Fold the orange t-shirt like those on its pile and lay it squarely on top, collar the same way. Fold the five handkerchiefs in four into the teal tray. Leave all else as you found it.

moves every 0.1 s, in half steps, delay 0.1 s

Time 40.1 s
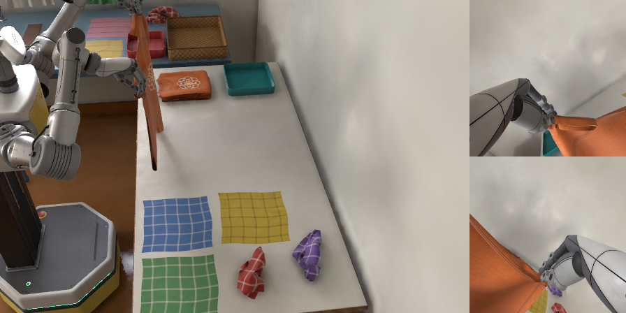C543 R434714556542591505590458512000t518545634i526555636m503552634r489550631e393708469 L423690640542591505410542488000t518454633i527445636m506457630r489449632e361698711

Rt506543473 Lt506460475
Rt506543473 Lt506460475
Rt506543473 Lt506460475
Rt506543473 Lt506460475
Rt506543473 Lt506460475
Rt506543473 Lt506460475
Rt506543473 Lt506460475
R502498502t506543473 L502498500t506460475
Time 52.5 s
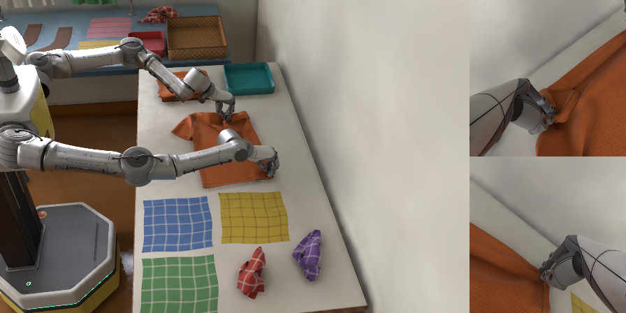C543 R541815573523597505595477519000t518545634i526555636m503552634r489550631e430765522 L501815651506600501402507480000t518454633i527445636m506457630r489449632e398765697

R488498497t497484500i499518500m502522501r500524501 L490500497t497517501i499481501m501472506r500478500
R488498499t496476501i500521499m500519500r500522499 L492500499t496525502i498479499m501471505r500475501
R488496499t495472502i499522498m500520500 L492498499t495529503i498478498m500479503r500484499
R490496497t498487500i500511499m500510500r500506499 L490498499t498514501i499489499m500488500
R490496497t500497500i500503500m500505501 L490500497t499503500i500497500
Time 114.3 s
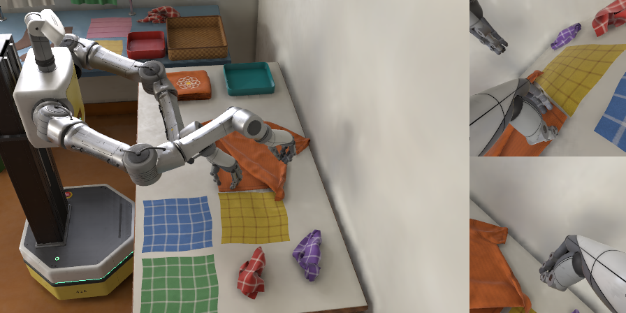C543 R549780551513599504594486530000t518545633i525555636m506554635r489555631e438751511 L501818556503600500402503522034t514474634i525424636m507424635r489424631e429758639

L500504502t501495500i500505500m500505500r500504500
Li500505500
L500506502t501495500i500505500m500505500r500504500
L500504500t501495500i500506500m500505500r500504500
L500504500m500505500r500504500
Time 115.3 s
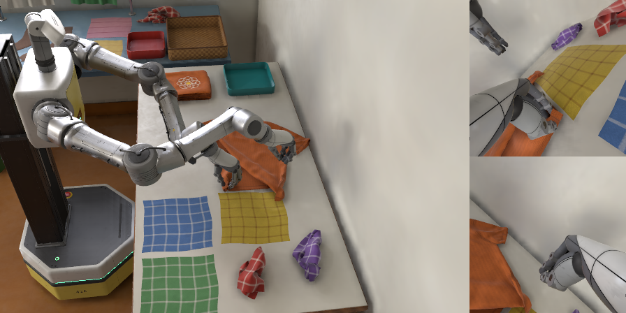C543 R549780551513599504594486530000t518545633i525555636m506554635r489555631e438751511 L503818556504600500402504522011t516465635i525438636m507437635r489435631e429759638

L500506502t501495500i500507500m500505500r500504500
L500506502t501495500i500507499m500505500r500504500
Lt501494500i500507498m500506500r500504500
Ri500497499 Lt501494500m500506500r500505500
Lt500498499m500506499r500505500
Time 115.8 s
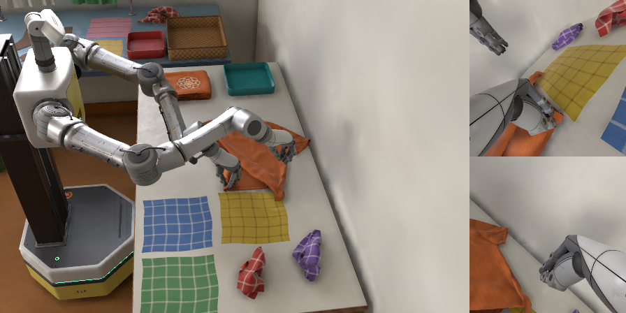C543 R549780551513599504594486530000t518545633i526555636m506554635r489555631e438751511 L504817556504600500402504522000t517460636i526446636m507444636r489442631e428759637

Lt503478491i496512495m499507496r500507500
Ri499498499 Lt505461481i493521490m499512493
L494504503t507450471i492527485m498515491
Lt507451472m498514492
Lt507452472
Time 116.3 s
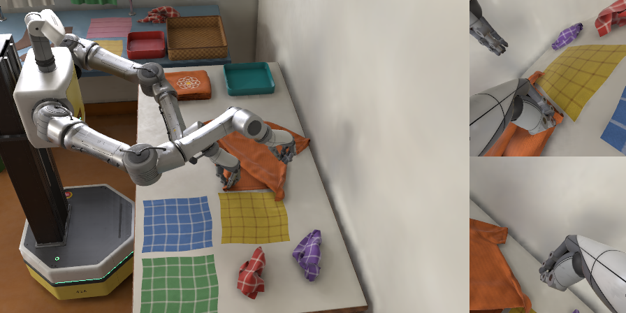C543 R549780551513599504594486530000t518545633i526555636m506554635r489555631e438751511 L504818556504600500402504522000t517458635i526447635m508446636r489449631e428759637

Lt507453472
Lt507453471
Lt507453471
Lt507453471
R498504500t500499500i499500500m501502500r500503500 Lt507453472
R498512496t498490501i502510501m501511501r500511501 Lt507453472
R497522490498500502500t497479501i502519501m501522500r500522501 Lt507453472
R498532486499500504500t496477500i500518500m500524500r500518500 Lt507453472
R498538486499500504500t498485500i499516499r500510499 Lt507453472
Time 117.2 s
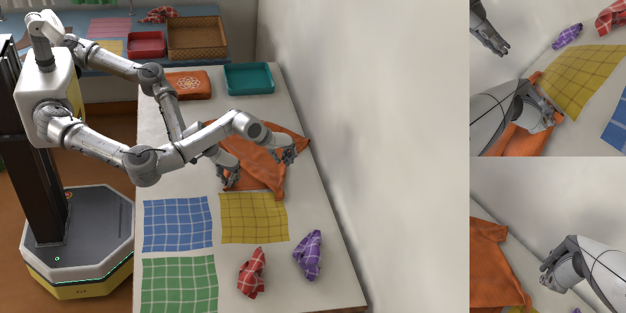C543 R549782550512599504595487530012t516536634i527564637m507564636r489566632e438752510 L504818556504600500402504522000t517458635i525447635m508445636r489449631e428759637

R498540486499500504500i498509499r500507499 Lt507453472
R499540488i499505499 Lt507453472
R497540490499500504500 Lt507453472
R497538490e505510505 Lt507453472
R499538494498500502500 Lt507453472
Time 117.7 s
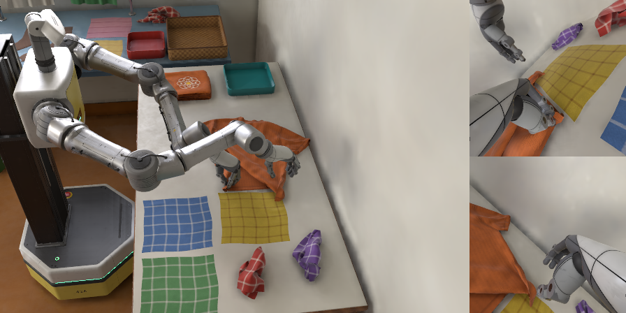C543 R549794546508600503595491530043t514521634i525580635m507580636r489580631e438757510 L504818556504600500402504522000t517458635i525447635m508445636r489449631e428759637

R497538494499500504500 Lt507453472
R498540496499500504500 Lt507453472
R498540498498502502500 Lt507453472
R498540500 Lt507453472
R498540500500500502500 Lt507453472
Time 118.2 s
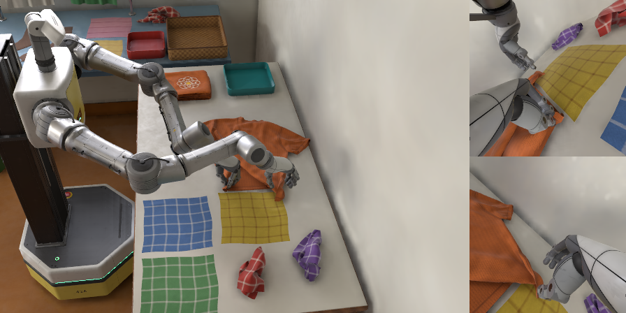C543 R549805544505600501595495530043t514521634i525580635m507581636r489581631e438761511 L504818556504600500402504522000t517458635i525447635m508445636r489449631e428759637

R498542500 Lt507453472
R498536500498500500500 Lt507453472
R498528500498500500500 Lt507453472
R498518502 Lt507453472
Lt507453472
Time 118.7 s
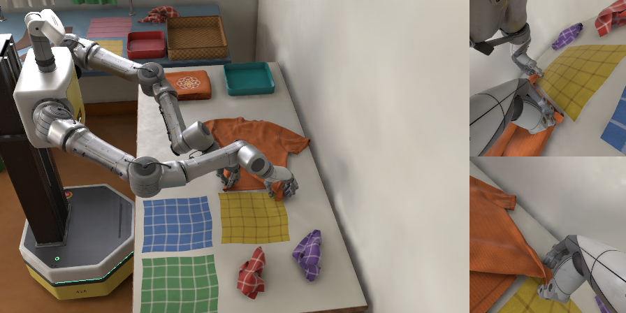C543 R549816544503600501595496530043t514521634i525580635m507581636r489581631e438766512 L504818556504600500402504522000t517458635i525447635m508445636r489449631e428759637

Lt507453472
Lt507453472
Lt507453472
Lt507453472
Lt507453472
Lt507453472
Lt507453472
Lt507453472
Lt507453472
Lt507453472
Rt500503500i500499500m500498500r500499500 Lt507453472
Rt501506500i500495500m500494500r500495500 Lt507453472
Lt507453472
Rt501504500i500495500m500494500r500495500 Lt507453472
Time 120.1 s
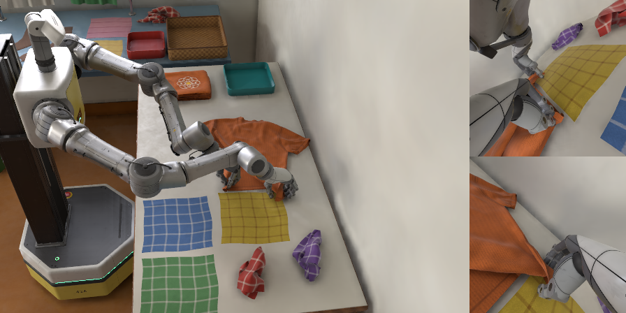C543 R549817544503600501595496530039t514524634i525579635m507578636r489579631e438767513 L504818556504600500402504522000t517458635i525447635m508445636r489449631e428759637

Rt501504500i500495500m500494500r500495500 Lt507453472
Ri500495500m500494500 Lt507453472
Rt501503500i500495500m500494499r500495500 Lt507453472
Rt501504500i500495500m500494499r500496500 Lt507453472
Ri500495500m500494500r500495500 Lt507453472
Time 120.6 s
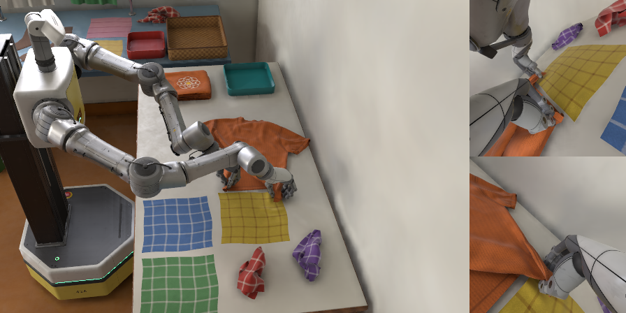C543 R549817544503600501595496530024t515530634i525571635m507569636r489571631e438767513 L504818556504600500402504522000t517458635i525447635m508445636r489449631e428759637

Rt501504500i500495500r500495500 Lt507453472
Rt501504500i500495500m500495500r500495500 Lt507453472
Ri500495500m500495500r500495500 Lt507453472
Rt501504500i500494500m500495500r500495500 Lt507453472
Rt501504500i500494500m500495500r500495500 Lt507453472
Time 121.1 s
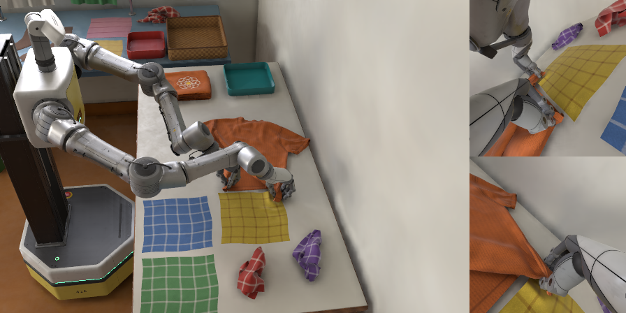C543 R549817544503600501595496530010t516535634i525563636m507561635r489564631e438767513 L504818556504600500402504522000t517458635i525447635m508445636r489449631e428759637

Ri500494500m500494500r500495500 Lt507453472
Rt501504500i500494499m500494499r500495500 Lt507453472
Rt501505500i499493499m500494499r500495500 Lt507453472
Ri499494499m500496499r500495500 Lt507453472
Rt501504499i499498499m500498499r500495500 Lt507453472
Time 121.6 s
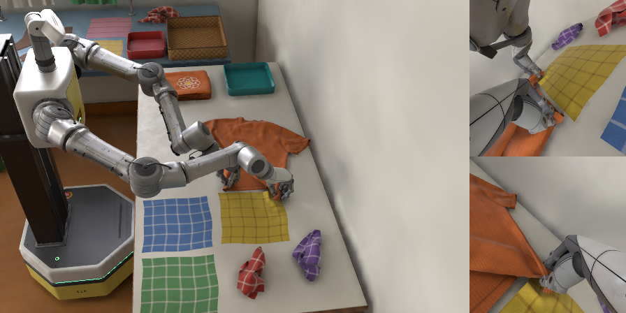C543 R549817544503600501595496530001t516538635i526556636m507554636r489555631e438767513 L504818556504600500402504522000t517458635i525447635m508445636r489449631e428759637

Rt503522492i497488495m499492496 Lt507453472
Rt505538482i494479490m498487493 Lt507453472
Rt507548472i493473485m498483490 Lt507453472
Rt507548473i492474486 Lt507453472
Rt507548472 Lt507453472
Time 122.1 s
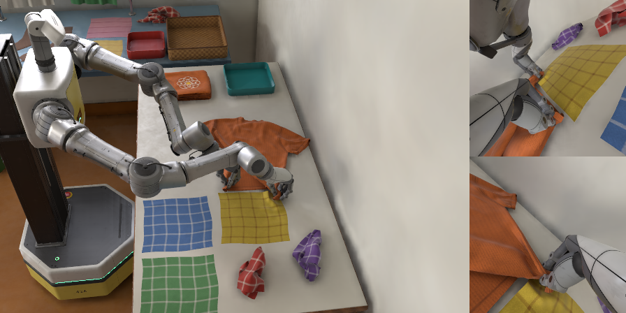C543 R549817544503600501595496530000t517539635i526553635m509554636r489551631e438767513 L504818556504600500402504522000t517458635i525447635m508445636r489449631e428759637

Rt507548472 Lt507453472
Rt507548472 Lt507453472
Rt507548472 Lt507453472
R498496502t507548472 Lt507453472
R499488504t507548472i492473485 L495496507498500502500t507453472
R499480506t507548472 L489486511t507453472e508484513
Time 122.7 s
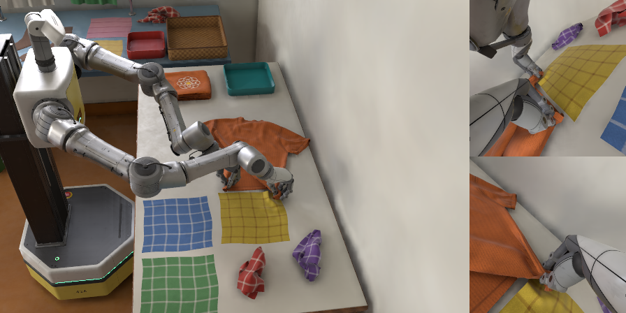C543 R549817544503600501595496530000t517539635i526554636m507555636r489551631e438766513 L504817556504600500402503522000t517458635i525447635m508445636r489449631e428759637

R501470510t507548472 L486474518500500504500t507453472e508466517
R502462514t507548472 L482464520t507452471i491527485e508452519
R504460516t507548472 L481460523500500504500t507452471e507446521
R504462516t507548472e513484521 L481462523t507452471
R506464517502502498500t507548472e508484517 L480464521500502504500t507452471
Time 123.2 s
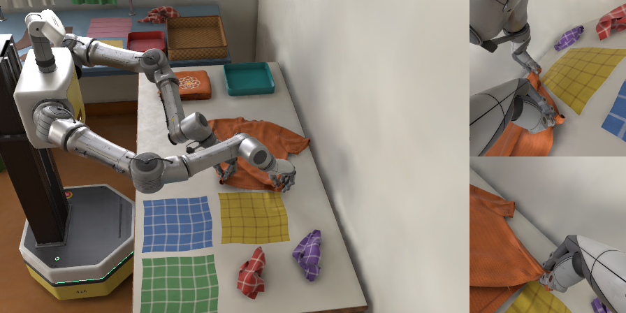C543 R551809547503600501595497530000t517540635i525554636m507555636r489551631e440763514 L500810560501600499402501522000t517458635i526447635m508445636r489449631e431748644

R506462519501504496500t507548472 L478462519t507452471
R505468522t507547472 L476464517500502502500t507452471
R507468521500502498500t507547472 L476466517500504500500t507452471
R506474517500504498500t507547472 L480470515t507452471
R504480516t507547472 L483478510t507452471
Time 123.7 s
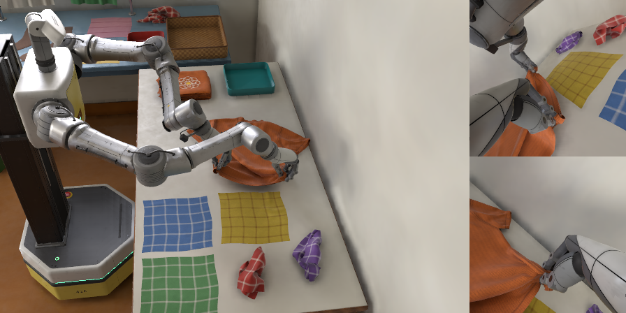C543 R554800552506600502596494528000t517540635i525554636m506555636r489551631e442759518 L495801565500600499403500524000t517458635i526447635m508445636r489449631e433739653

R501486508502500498500t507547472 L489488505t507452471
R498494502t507547472 Lt507452471
Rt507547472 Lt507452471
R496498502t507547472 Lt507452471
Rt507547472 Lt507452471
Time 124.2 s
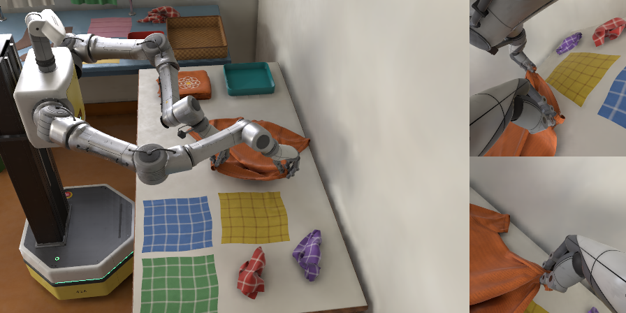C543 R554798553506600502596493527000t517540635i525554636m506555636r489551631e442758519 L493799565500600500403500524000t517458635i526447635m508445636r489449631e434737655

Rt507547472 Lt507452471
Rt507547472 Lt507452471
Rt507547472 Lt507452471
R496496502t507547472 L498496502t507452471
R496488502t507547472e505490509 L498488502t507452471e499496494
R496474500t507547472e505476509 L496474502t507452471e499482494
R496458500t507547472e505466509 L496460502t507452471e500470496
R496448502t507547472e505460511 L496450500t507452471e499462494
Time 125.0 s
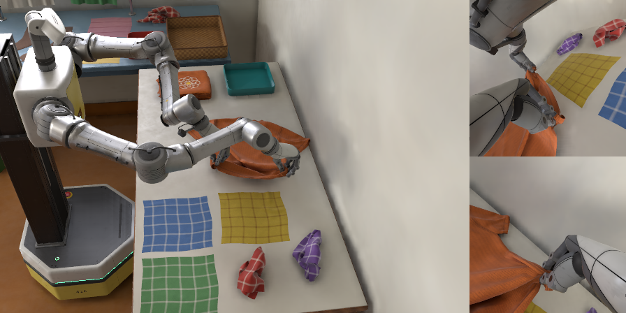C543 R554796553506600502596493527000t517540635i525554636m506555636r489551631e442755519 L493797565500600500403500524000t517458635i526447635m508445636r489449631e433735655

R496444502t507547472e505456511 L498446500t507452471e499458494
R496448502t507547472e505456511 L498448502t507452471e499458494
R496452502t507547472e505456509 L496452502t507452471e500460496
R496456502t507547472e505458509 L496456502t507452471e500462496
R498454500t507547472e505460509 L498454502t507452471e499462494
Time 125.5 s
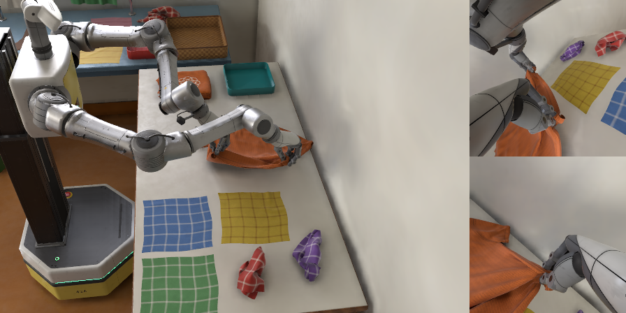C543 R554782553506600502596493527000t517540635i525554636m506555636r489551631e442743519 L493783565500600500403500524000t517458635i526447635m508445636r489449631e433722655

R498456500t507547472e505462511 L498456502t507452471e499464494
R496458502t507547472e505462509 L496458502t507452471e499466494
R496464502t507547472e505468509 L496466502t507452471e500472496
R496464502t507547472e505470509 L496466502t507452471e501474494
R496462502t507547472e505468509 L498464500t507452471e501472494
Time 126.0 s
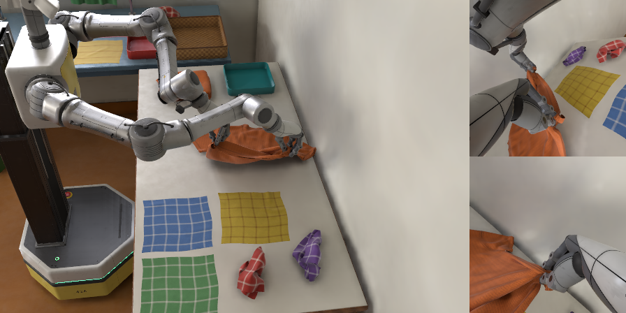C543 R554772553507600502596493527000t517540635i525554636m506555636r489551631e442732519 L493772565500600500403500524000t517458635i526447635m508445636r489449631e433711655

R496468502t507547472e505468509 L498468500t507452471e501470494
R496482500t507547472e507482511 L496482502t507452471
R496494500t507547472 Lt507452471
Rt507547472 Lt507452471
Rt507547472 Lt507452471
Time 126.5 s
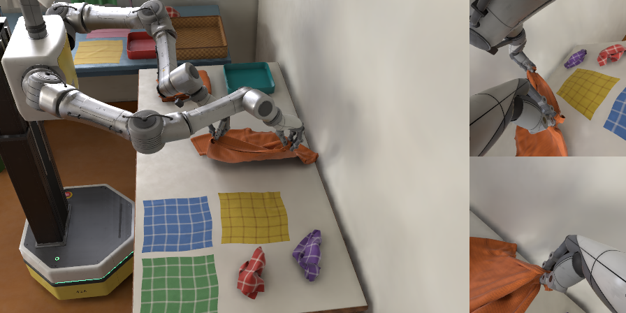C543 R554766553506600502596493527000t517540635i525554636m506555636r489551631e442726519 L493767565500600500403500524000t517458635i526447635m508445636r489449631e433705655

Rt507547472 Lt507452471
Rt507547472 Lt507452471
R495492505t507547472 L497492506t507452471
R497488508t507547472 L498482514500502498500t507452471
R497480512500502498500t507547472 L497472525500502496500t507452471
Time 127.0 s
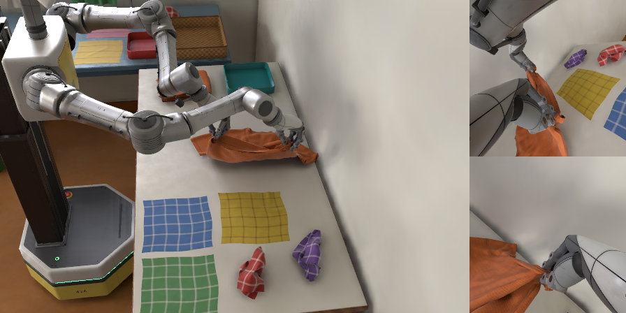C543 R554766553507600502596493527000t517540635i525554636m506555636r489551631e442725519 L493766566500600500403500524000t517458635i526447635m508445636r489449631e434704656

R496472519t507547472 L496462535499502494500t507452471
R496466519500502496500t507547472 L497456541497502494500t507452471
R496466519t507547472 L499454542497502494500t507452471
R496466519500502498500t507547472 L501456542500502496500t507452471
R496468519502502498500t507547472 L501456540500502496500t507452471e496474537
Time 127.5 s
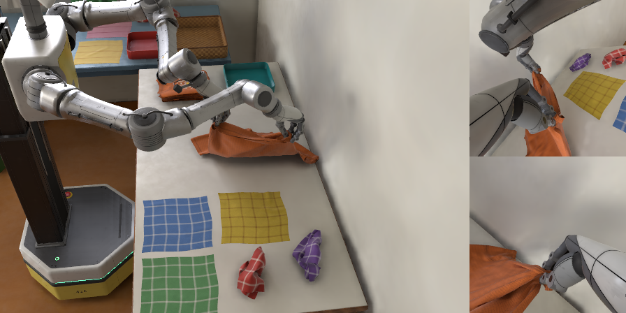C543 R555759557509600502596491526000t517540635i525554636m506555636r489551631e443723520 L494757574505600498404505526000t517458635i526447635m508445636r489449631e434699667

R496468519501500496500t507547472 L499458540499502494500t507452471
R496466519t507547472 L499458542499502494500t507452471
R496466521500502496500t507547472 L499458542497502494500t507452471
R496466521t507547472 L501460542497502494500t507452471
R498468518502502498500t507547472 L501462542500502496500t507452471
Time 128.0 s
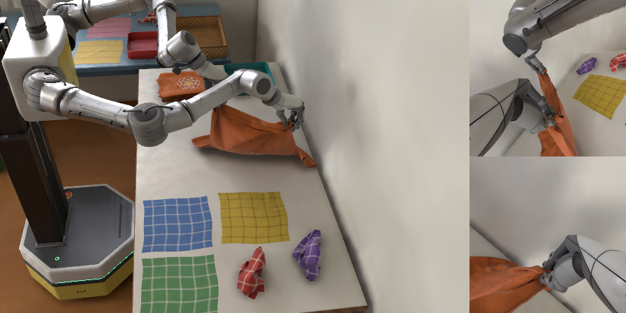C543 R555751562512599502596488524000t517540635i525554636m506555636r489551631e444720521 L495746585511599497405511528000t517458635i526447635m508445636r489449631e433692679

R498468518501502496500t507547472 L501462542500502496500t507452471
R496468519t507547472 L501462542499502494500t507452471e491484539
R496466521500500498500t507547472 L501464542499502494500t507452471e490484537
R496466521502502498500t507547472 L501464544499502494500t507452471e490488537
R496468519501502496500t507547472 L503466544497502494500t507452471e490492537
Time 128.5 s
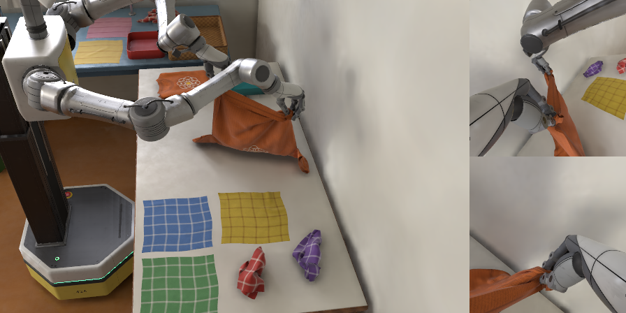C543 R555743567514599503596486523000t517540635i525554636m506555636r489551631e445716524 L496736596516599495406517530000t517458635i526447635m508445636r489449631e431687691

R498468518t507547472 L505468544497502494500t507452471
R498466518500502496500t507547472 L508468545497502494500t507452471
R498466518500502496500t507547472 L512468547497502494500t507452471
R496468519501502494500t507547472e503484512 L514466545497500494500t507452471
R496468517501502492500t507547472e503488510 L516466544497500492500t507452471
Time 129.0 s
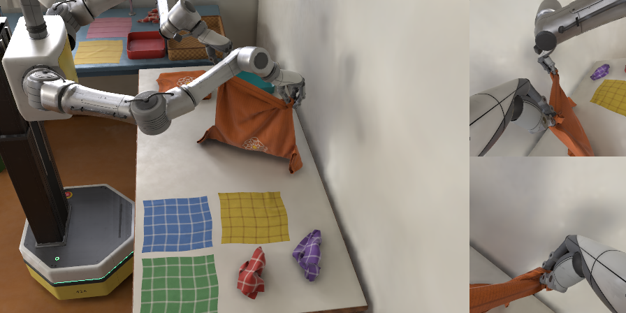C543 R556734572517598503596483521000t517540635i525554636m506555636r489551631e445713526 L499727608521597493408523531000t517458635i526447635m508445636r489449631e427685702

R496466517501502492500t507547472e503492512 L518468546499502492500t507452471
R498466518503504492500t507547472 L520470546499502492500t507452471
R500468518501504492500t507547472 L524470547497500492500t507452471
R500468516501502494500t507547472 L524472547497502494500t507452471
R498468516501502492500t507547472 L524472545497502494500t507452471
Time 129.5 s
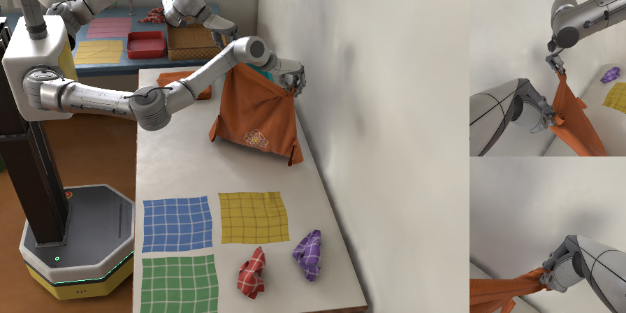C543 R556726576524597504595475518000t517540635i525554636m506555636r489551631e445710527 L505719620528596491410530531000t517458635i526447635m508445636r489449631e424684712

R498466518501502492500t507547472 L525472543497500492500t507452471e491500521
R500466516501502492500t507547472 L525472543497500492500t507452471
R500468516501504492500t507547472 L527472543497502492500t507452471
R500470518501504492500t507547472 L527476543497502492500t507452471
R500468518501502492500t507547472 L527474543497502492500t507452471
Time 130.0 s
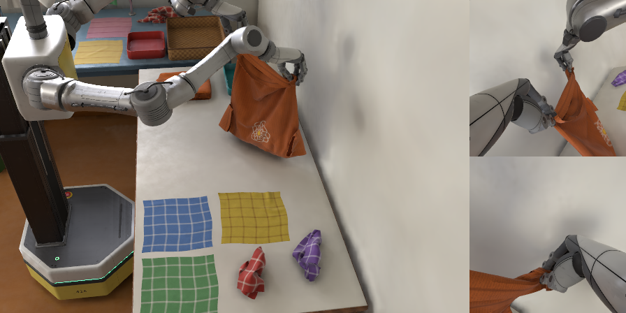C543 R557717580531595504594469516000t517540635i525554636m506555637r489551631e446708529 L513712632534593488412536532000t517458635i526447635m508445636r489449631e421684718

R500468518501502492500t507547473 L527474541497502492500t507452471
R498468518503502492500t507547473 L527476537497500492500t507452471m497516491
R498468516503502492500t507547473 L529476539497500492500t507452471
R498470518501502492500t507547472 L531476539497500494500t507453472
R500468520501502492500t507547472 L531476541497500494500t507453472
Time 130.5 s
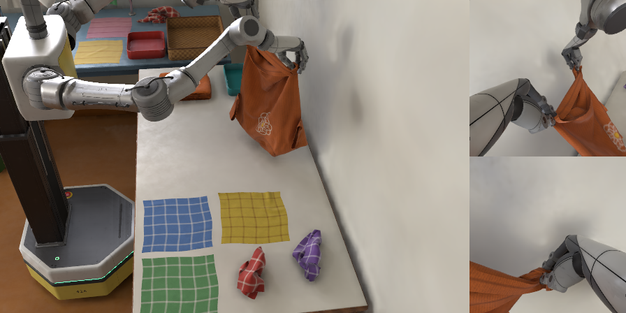C543 R558709585538592505591462513000t517540635i525554636m506555637r489551631e447706532 L522705642539591485415542532000t517457635i526447635m506446636r489449631e419685722

R499466522501502492500t507547473 L533474540499500492500t507453472e501500496
R497464523501502490500t507547473 L535474540499500492500t507453472e503498492
R497464525501500490500t507547473 L537474536497498492500t507453472
R499466524501500490500t507547473 L538478534497498492500t507453472
R499468524503500490500t507547473 L540480533497500492500t507453472
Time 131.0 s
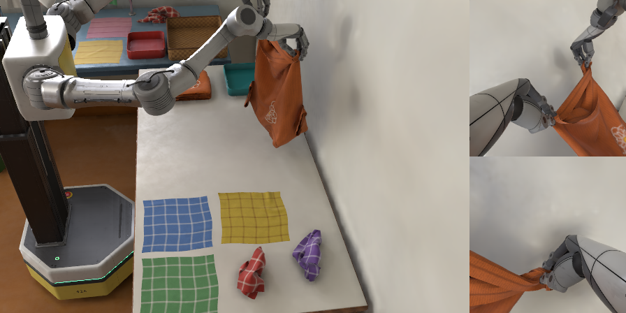C543 R559700591546589505588454512000t517540635i525555636m506555637r489551631e448703537 L533699653544588484418547531000t517457635i526447635m505447635r489449631e419685722

R499474522503500490500t507547473 L540482533497500492500t507453472
R500480518501500490500t507547473e502496514 L540484529497500492500t507453472
R502488514501500490500t507547473 L541486523499500492500t507453472
R507494509501500490500t507547473 L543490519499498492500t507453472
R517500506501500492500t507547473 L544496513497496492500t507453472
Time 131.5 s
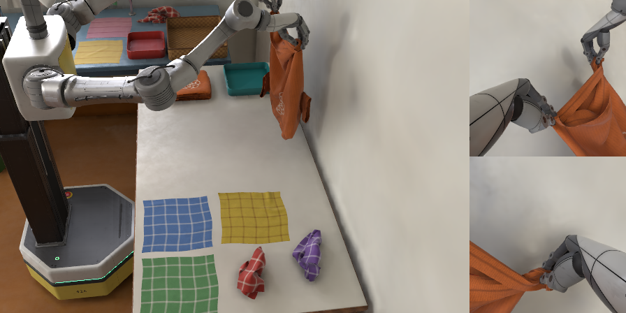C543 R561694596554584506583446511000t517540635i525555636m506555637r489551631e448702539 L545695661549585481421553531000t517457635i526447635m505447635r489449631e422687717

R525500505501498492500t507547473 L548500510497494490500t507453472
R533498504501500492500t507547473 L549498508497494488500t507453472
R532498502501500492500t507547473 L545498507497494490500t507453472
R526498501501500494500t507547473 L535500504499494492500t507453472
R516498500501500494500t507547473 L520500500499496494500t507454472
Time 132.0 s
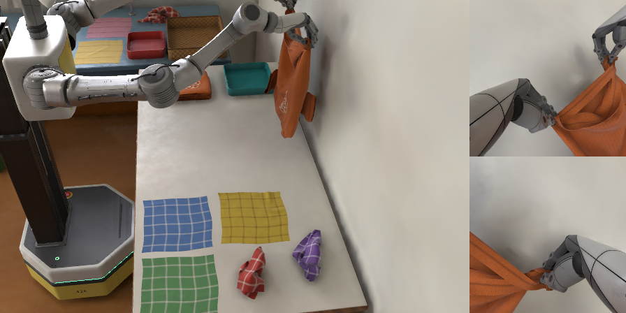C543 R570694598560580507579440511000t517540635i525555636m506555637r489551631e450704547 L561694664557580481424560525000t517456635i526447636m505447635r489449631e430692701

Rt507547473 L506498499t507454472
Rt507547473 L496498500500498498500t507454472
Rt507547473 Lt507454472
Rt507547473 Lt507454472
Rt507547473 Lt507454472
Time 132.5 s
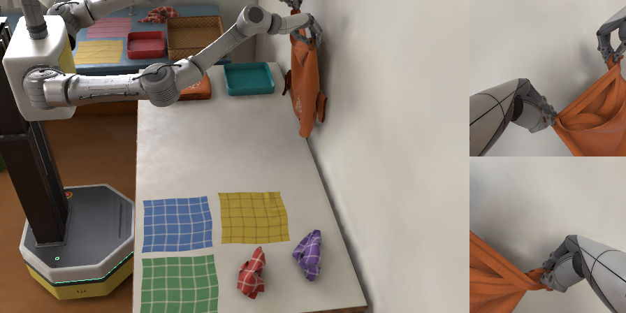C543 R572694598561579508578438510000t517540635i525555636m506555637r489551631e450704548 L564694664559579482425561524000t517456635i526447636m505447635r489449631e431693698

Rt507547473 Lt507454472
Rt507547473 Lt507454472
Rt507547473 Lt507454472
Rt507547473 Lt507454472
R496500500t507547473 Lt507454472
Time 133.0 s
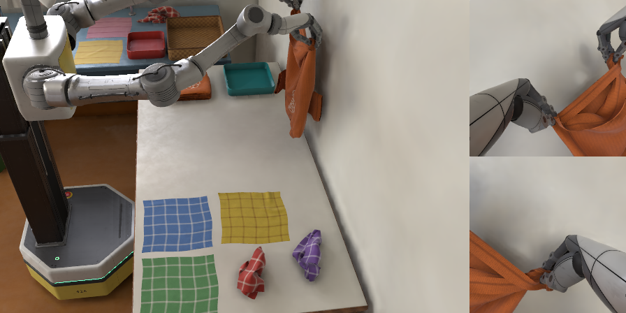C543 R572694598561579508578438510000t517540635i525555636m506555637r489551631e450704548 L564694664559579482425561524000t517456635i526447636m505447635r489449631e431693698

Rt507547473 Lt507454472
R496498500t507547473 Lt507454472
R494498501t507547473 L490498499t507454472
R484502500500500502500t507547473 L482502498t507454472
R473508497500500504500t507547473 L469508498500500502500t507454472e490496533
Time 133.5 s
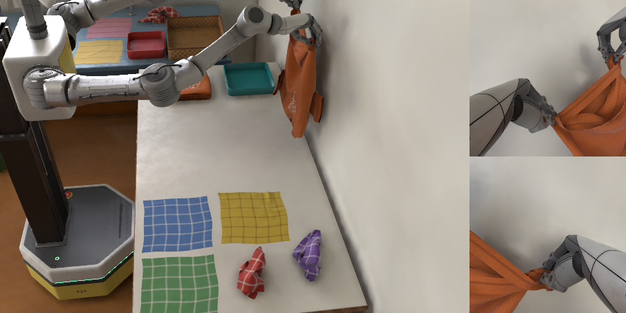C543 R572695598561579508578438510000t517540635i525555636m506555637r489551631e450705548 L564694664559579482425561524000t517456635i526447636m505447635r489449631e431693698

R463512494499500506500t507547473 L457514495501500506500t507454472
R455516493499500508500t507547473 L449518492503500508500t507454472
R451520492499500510500t507547473 L447522492503500508500t507454472
R451522494499498510500t507547473 L447524492501500508500t507454472
R453522494499498510500t507547473e492504469 L449524492501500508500t507454472
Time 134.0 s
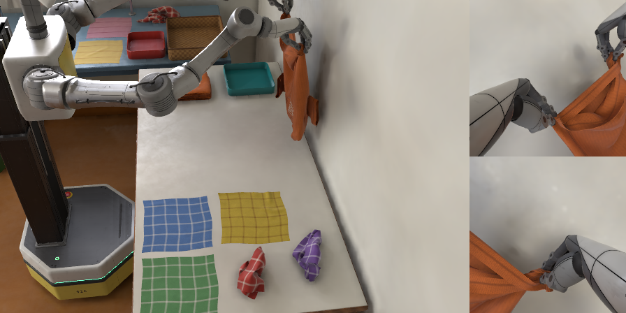C543 R562699596557582507581443511000t517540635i525555636m506555637r489551631e449707538 L554699663555582484422557525000t517456635i526447636m505447635r489449631e426691712

R455524493499500510500t507547473e490504469 L451524492501502508500t507454472
R453524494499500508500t507547473 L453524492501502510500t507454472
R453526494499500510500t507547473 L453526494503502510500t507454472
R455526493499500510500t507547473 L453526494503502510500t507454472
R457526495499500510500t507547473 L453528494503504508500t507454472e488498520
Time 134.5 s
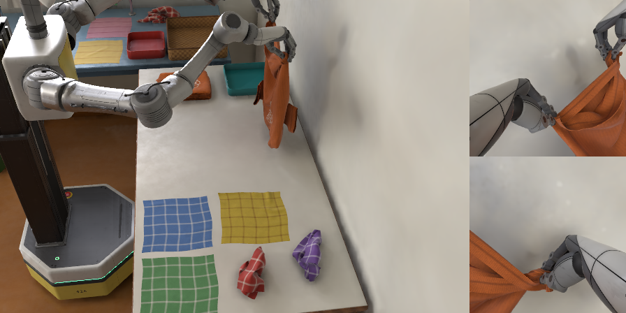C543 R550707594550586506586449511000t517540635i525555636m506555637r489551631e446709528 L541706661549586485418551526000t517456635i526447636m505447635r489449631e421692723

R457528495499500510500t507547473 L455528495501502508500t507454472
R455528495499500508500t507547473 L455528495501502510500t507454472
R457528493499500508500t507547473 L455530493503502510500t507454472
R457530495499498510500t507547473 L457530493503502508500t507454472
R457528495499500510500t507547473e489502479 L457530495503502508500t507454472
